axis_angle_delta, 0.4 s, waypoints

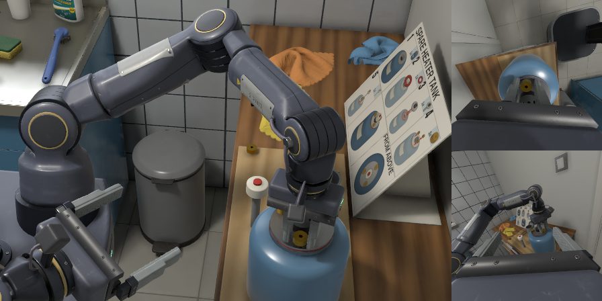R 299 -138 1173, 63 77 -14, 74 -64 -21, 110. L 520 31 983, 0 0 -100, -95 30 0, 30. Base. Camera 448 -664 1773, -6 75 -66, 100 10 2

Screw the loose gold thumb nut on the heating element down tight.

right position: 0.0 0.0 0.0; rotation: -0.44 -0.89 0.10 0.1
left position: 0.4 0.1 0.0; rotation: 0.00 0.00 1.00 51.8
base: 0.0 0.0 0.0
